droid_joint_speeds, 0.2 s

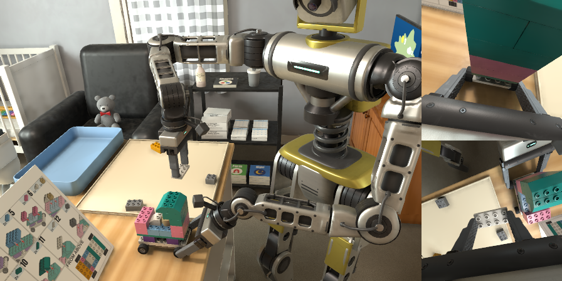R joints 91 55 -101 121 -95 81 -59, 370 -204 179, 0 0 -100, 83 56 -1, 56. L joints 22 9 -60 88 13 -43 14, 437 -107 22, 51 -57 -64, -75 -66 0, 89. Torso joints 480. Base. Camera 787 502 686, -53 -71 -47, -78 62 -6

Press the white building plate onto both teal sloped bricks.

[0.02, -0.72, 0.15, -0.71, 0.20, 0.10, -0.21, 0.58, 0.00, 0.00, 0.00, 0.00, 0.00, 0.00, 0.00, 0.36, 0.000, 0.000, 0.000, 0.00]
